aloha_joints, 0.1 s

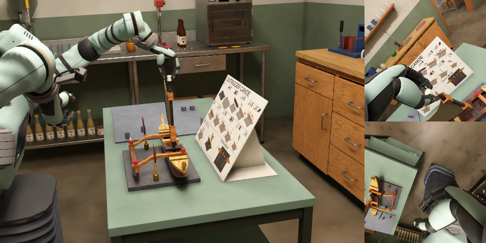R joints 99 130 -57 97 -66 132 -93, 340 -386 381, 34 93 -15, -28 -5 -96, 20, tips 13 23 105, 20 56 106, 5 56 105. L joints 132 43 -76 70 117 -105 91, 629 34 337, 2 -2 -100, -100 -1 -2, 9, tips 12 -28 104, 20 -50 105, 5 -50 105. Torso joints 135. Base. Camera 429 -1277 626, 17 93 -32, 98 -19 -5
[2.311, 0.752, -1.324, 1.225, 2.039, -1.825, 1.580, 0.11, 0.012, -0.028, 0.104, 0.020, -0.050, 0.105, 0.005, -0.050, 0.105, 1.735, 2.272, -0.992, 1.686, -1.160, 2.303, -1.615, 0.25, 0.013, 0.023, 0.105, 0.020, 0.056, 0.106, 0.005, 0.056, 0.105, 0.135, 0.000, 0.000, 0.000]

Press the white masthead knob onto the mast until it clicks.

[2.286, 0.749, -1.321, 1.251, 1.991, -1.783, 1.580, 0.00, 0.012, -0.034, 0.103, 0.019, -0.047, 0.104, 0.005, -0.046, 0.103, 1.736, 2.272, -0.991, 1.688, -1.158, 2.302, -1.612, 0.25, 0.012, 0.024, 0.104, 0.020, 0.056, 0.105, 0.006, 0.056, 0.106, 0.135, 0.000, 0.000, 0.000]
